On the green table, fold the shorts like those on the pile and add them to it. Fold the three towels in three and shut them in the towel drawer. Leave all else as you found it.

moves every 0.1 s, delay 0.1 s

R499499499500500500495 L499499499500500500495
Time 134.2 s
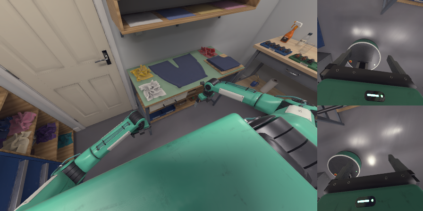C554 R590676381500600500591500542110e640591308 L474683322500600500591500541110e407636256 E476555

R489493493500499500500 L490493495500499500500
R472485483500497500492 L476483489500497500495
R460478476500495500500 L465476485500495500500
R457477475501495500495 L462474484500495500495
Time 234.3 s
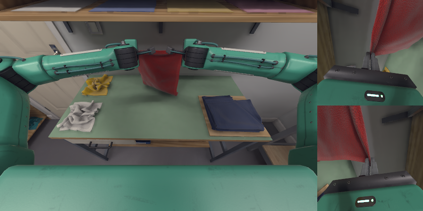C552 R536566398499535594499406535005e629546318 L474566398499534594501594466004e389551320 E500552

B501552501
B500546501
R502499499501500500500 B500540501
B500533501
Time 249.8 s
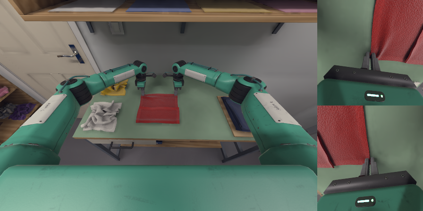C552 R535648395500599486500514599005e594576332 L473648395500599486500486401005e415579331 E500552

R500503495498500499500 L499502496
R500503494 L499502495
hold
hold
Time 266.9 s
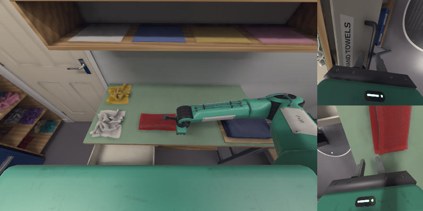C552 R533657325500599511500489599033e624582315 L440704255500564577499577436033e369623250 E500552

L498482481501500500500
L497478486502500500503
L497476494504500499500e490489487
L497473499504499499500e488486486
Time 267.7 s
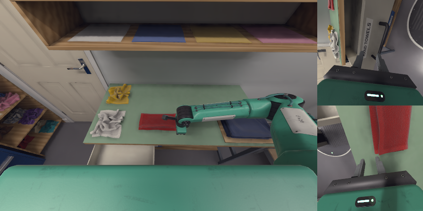C552 R533657326500599511500489599033e624582316 L437684249500558581501581442039e361614240 E500552

L497485502502500499500
hold
hold
hold
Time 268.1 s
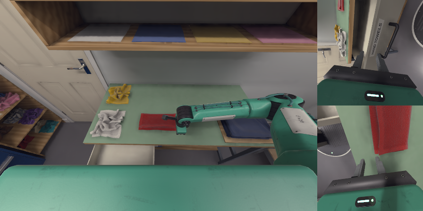C552 R533657326500599511500489599033e624582316 L435677250500556583503583444039e358609239 E500552

hold
hold
L502500499
hold
hold
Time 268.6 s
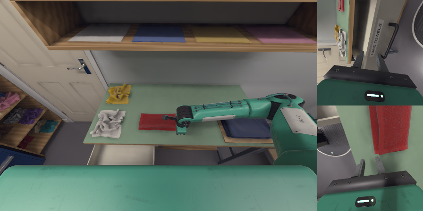C552 R533657326500599511500489599033e624582316 L436677250501555583503583445039e358610239 E500552

hold
R501500501500504501503 L501494518498497497500
R501500503499509502506 L502489536497495494504e492487516
R501500505499511502500 L504486544496494492500e492485519
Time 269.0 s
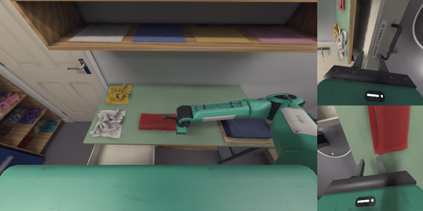C552 R533657326499599510504490599039e624583316 L436676256500557582507582443041e357609240 E500552

R501499505499511502503 L505487542496494492500e493485517
R501499504499512503500 L505487541497493492500e494487515
R501499504499511503503 L505487539497493492504e495489514
R501499504499511502500 L506488538496494491500e496489514
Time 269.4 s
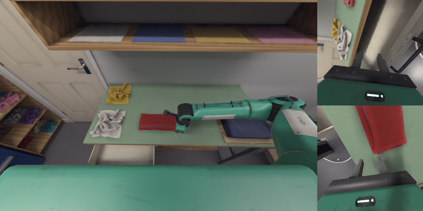C552 R533657328497600509522492597045e625584314 L438670273499561579522577440047e354603247 E500552

R500499505499511502504 L507489538496494492500e497491515
R500500506499511503500 L506490536497494492500e499493514
R501500505499511503500 L507490534496493492500e500495515
R501499505498512502500 L507491532494492492500e501497516
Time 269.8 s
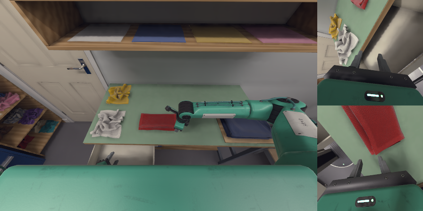C552 R533657331495600507538495592049e626585313 L440666290500566575537570439047e353599253 E500552

R501499506498514502500 L508492531492490491500e503499519
R500500506498514503500 L510493529490489491500
R501500506498514503500 L512493528489489491500
R501500507498514503500 L514493528490489491500
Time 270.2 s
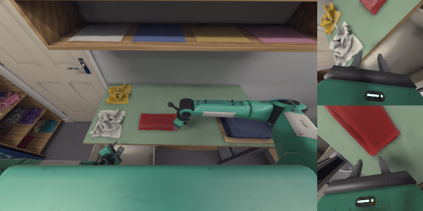C552 R533657334493600505555499583049e627586312 L444663303499575566554556437047e354599261 E500552

R501500507498514503500 L515493527490489490500
R500500507498513503500 L516493526490490490500
R500500507498513502500 L516493525490489491500
R501501507498514502500 L516494524489489491500e513503525
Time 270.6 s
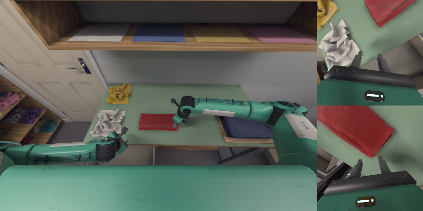C552 R533657337490599504571505570049e627588310 L450660315501584554571538440047e358600270 E500552

R501501507498514503500 L517495523489489491500e513502524
R501501506497514503500 L517496523490489491500e513502522
R500501506498514503500 L516497521490489491500
R499501506498514503500 L514498520490490491500
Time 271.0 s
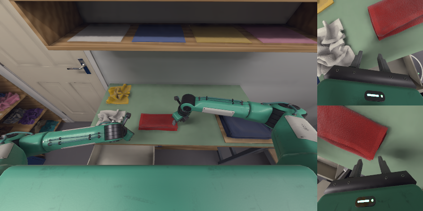C552 R533658340487599502584510553049e628590309 L457659325504592540584518449047e364602279 E500552

R500501506498513502500 L513498519490490491500
R500501506498512502500 L512499519490489492500
R500501505498511502500 L511500519490489494500
R500502505497511502500 L510501518490490495500
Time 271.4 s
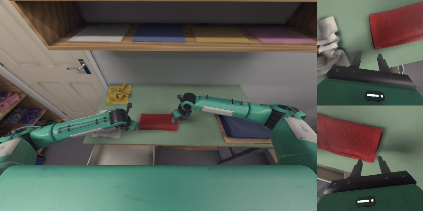C552 R533659343484599502592514536049e628592308 L462658334511596527592500462047e369604286 E500552

R500503505497511502500 L510502517490490495500
R500503505498511502500 L510503516490489495500
R500503505498511502500e500501500 L509503515490489495500
R500503504498511502500 L509504514490490495500
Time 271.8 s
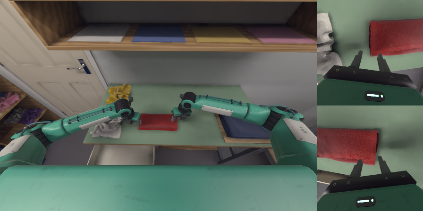C552 R533661345481598500596518520049e627593307 L467660342515598514597489477047e375606291 E500552

R500503504498511502500 L509505514491490495500
R500504504498511502500 L508507513490490496500
R500504504498510502500 L507506511491490496500
R500502502499506502500 L505503506495494497500
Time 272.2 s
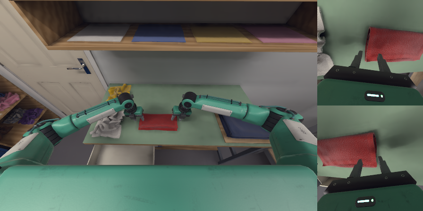C552 R533662348479598500598521503049e627594306 L470662348520598501598480494047e380609295 E500552

hold
R500499498500500500500
L499499499500500500500
hold
